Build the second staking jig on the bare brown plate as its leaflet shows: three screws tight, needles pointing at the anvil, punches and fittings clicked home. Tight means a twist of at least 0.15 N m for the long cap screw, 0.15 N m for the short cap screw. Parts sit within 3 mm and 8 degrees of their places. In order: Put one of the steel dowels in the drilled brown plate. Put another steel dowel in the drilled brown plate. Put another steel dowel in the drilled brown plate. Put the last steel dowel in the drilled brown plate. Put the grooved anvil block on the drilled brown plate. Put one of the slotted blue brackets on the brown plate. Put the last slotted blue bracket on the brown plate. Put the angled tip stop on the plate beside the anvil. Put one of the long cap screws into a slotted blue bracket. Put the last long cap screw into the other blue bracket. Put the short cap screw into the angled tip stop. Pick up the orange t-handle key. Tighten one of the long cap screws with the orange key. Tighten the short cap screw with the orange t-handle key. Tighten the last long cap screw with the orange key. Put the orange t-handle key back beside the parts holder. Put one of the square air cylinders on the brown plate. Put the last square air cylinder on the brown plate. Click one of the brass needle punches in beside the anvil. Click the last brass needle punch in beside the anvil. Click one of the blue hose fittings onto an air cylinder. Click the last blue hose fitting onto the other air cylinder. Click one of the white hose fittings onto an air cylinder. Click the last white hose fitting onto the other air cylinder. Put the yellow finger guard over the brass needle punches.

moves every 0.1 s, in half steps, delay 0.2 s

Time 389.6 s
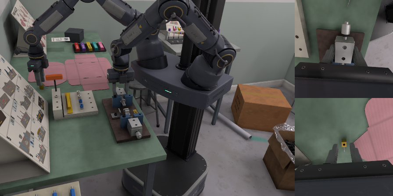C532 R381652513500600500502500600030e440542527 L480650490500600500594500534043e524536454

hold
hold
L503496500
hold
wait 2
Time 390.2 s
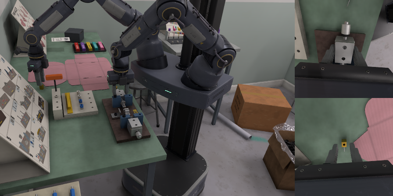C532 R381652513500600500502500600030e440542527 L480651490500600500594500534043e522537454

L503500500500500500515
L503500500500500500511
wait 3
L502498499
L502486499
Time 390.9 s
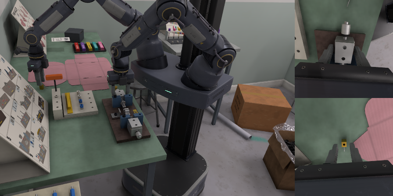C532 R381652513500600500502500600030e440542527 L480651490500600500594500534058e522537454

L503458500
L512436496
L531434478500498500500
L555444459
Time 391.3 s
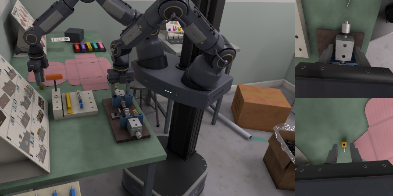C532 R381652513500600500502500600030e440542527 L479647490500600500594500534054e525535454

L578460441500498500500
L592476430500496500489
L596480424
L602482422499496498500
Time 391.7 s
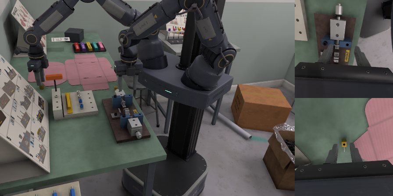C532 R381652513500600500502500600030e440542527 L488636484499600500594501535054e540525448

L600482423499496498500
L598482425499496498500
L600482423500496500500
L600482423502496499500
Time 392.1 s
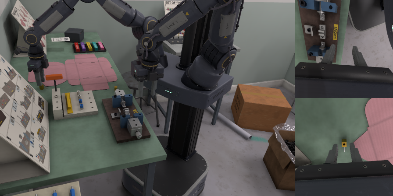C532 R381652513500600500502500600030e440542527 L511631465499600500593501538043e564518444

L599482422500496497500
L596482424499496498500
L597482426
L591486431499498498500
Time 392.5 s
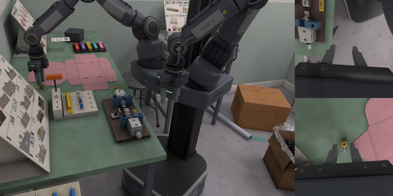C532 R381652513500600500502500600030e440542527 L533627448499600501591500541043e588513450

L567498447499498498500
L545506464
L520506484
hold
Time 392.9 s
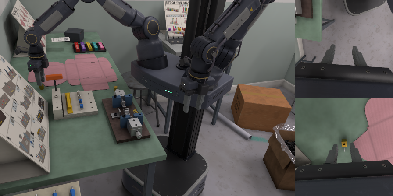C532 R381651513500600500502500600030e440542527 L550625434500600500591500542043e599510460

hold
hold
hold
hold
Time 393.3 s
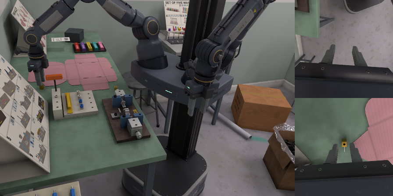C532 R381652513500600500502500600030e440542527 L553626431500600500591500542043e599510460

L500500503
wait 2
R500498503500508500500
R498502504501512502500
R500514503501508502500
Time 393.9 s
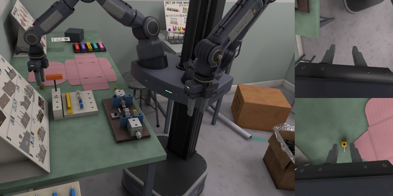C532 R381652513500600500502500600030e440542527 L553626431500600500591500542043e599510460

R501526502
R501528502
R501520502
R501508502
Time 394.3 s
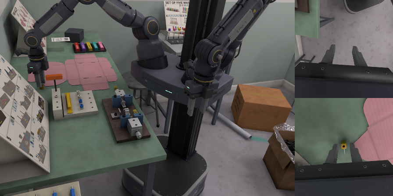C532 R381655513499600500508500600030e439544526 L553626431500600500591500542043e599510460

hold
hold
R503498500500500500470
hold
hold
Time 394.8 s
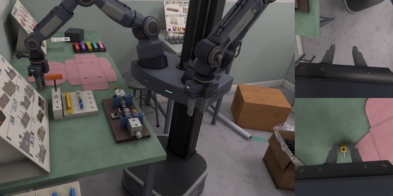C532 R381658513499600500508500600030e438546526 L553626431500600500591500542043e599510460

hold
hold
hold
hold
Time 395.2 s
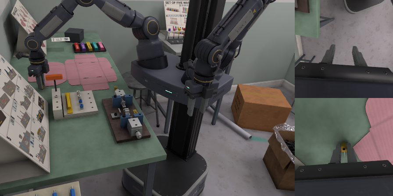C532 R381658513500600500508500600014e438546526 L553626431500600500591500542043e599510460

hold
hold
hold
R500498503
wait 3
R500486500
R503468500500498500500
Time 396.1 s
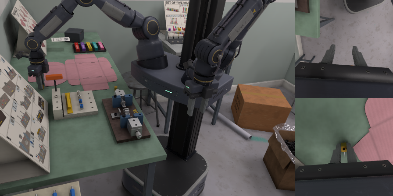C532 R381658514500600500508500600013e438546526 L553626431500600500591500542043e599510460

R506438498500490500500
R516414495500478500500
R535398483500468500500
R557398473500464500500
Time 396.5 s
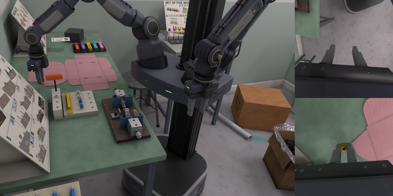C532 R381651513500600500504500600013e440542527 L553626431500600500591500542043e599510460

R577408459500458500500
R592426452502454499500
R601448448500454497500
R609460442500452497500
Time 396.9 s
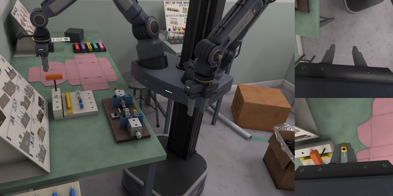C532 R395628506499600500473500596013e453525532 L553626431500600500591500542043e599510460

R612470442502450499500
R614478441500448500500
R612488442500446500500
R614492441500446497500
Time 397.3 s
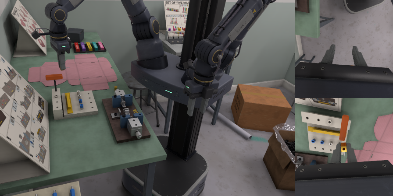C532 R418620493499600500439500580013e465516535 L553626431500600500591500542043e599510460

R615496439499446498500
R612498442500448500500
R614500441500446500500
R614504441499448498500
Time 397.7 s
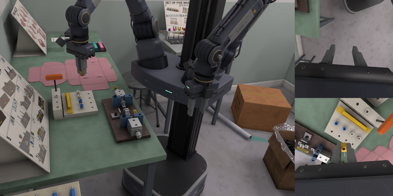C532 R443619480500600500413500549013e472512535 L553626431500600500591500542043e599510460

R612512442499450498500e528504455
R611520443502452499500e532510447
R609532444500452500500e530518438
R601544448499456498500
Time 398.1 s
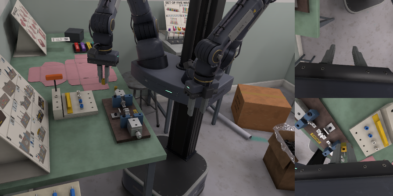C532 R468620466500600500401500511013e478512528 L553626431500600500591500542043e599510460

R591566454499460498500
R571584464499464498500
R544582478499472498500
R518566491499480498500
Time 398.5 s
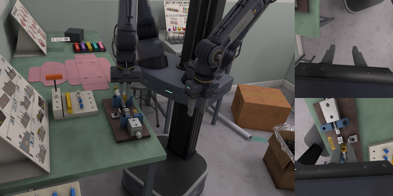C532 R489633455500600501402500479013e485518513 L553626431500600500591500542043e599510460

R504540499
R500516503498498501500
hold
R500498503500500500500
